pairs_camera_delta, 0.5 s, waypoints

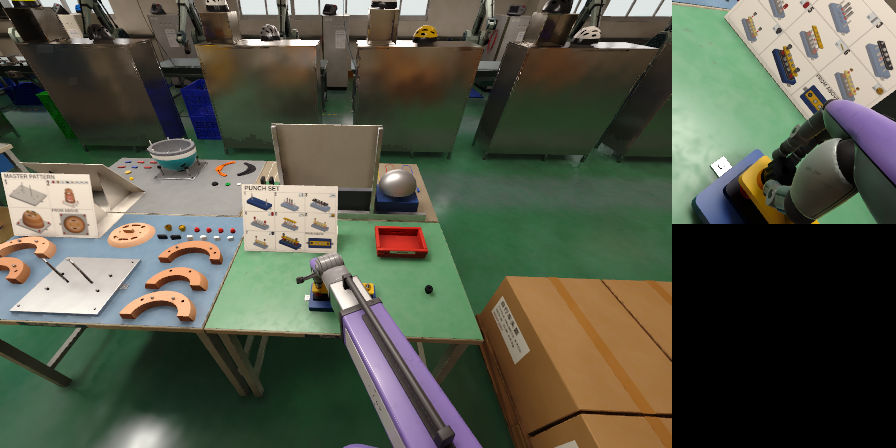R -67 203 952, -1 76 65, -29 -62 73, 21, tips 15 30 121, 21 65 123, 5 67 123, -12 61 119, -28 63 107. Base. Camera 894, 0 -75 -66

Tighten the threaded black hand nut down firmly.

position x=+1 y=-2 z=+2 rotation rx=+0.0 ry=+50.1 rz=+42.0 grip=-15 thumb thumb_x=+2 thumb_y=+16 thumb_z=-6 index index_x=-1 index_y=-10 index_z=-2 middle middle_x=+0 middle_y=-6 middle_z=-2 ring ring_x=+0 ring_y=+0 ring_z=+0 | base forward=+0 left=+0 turn_left=+0.0
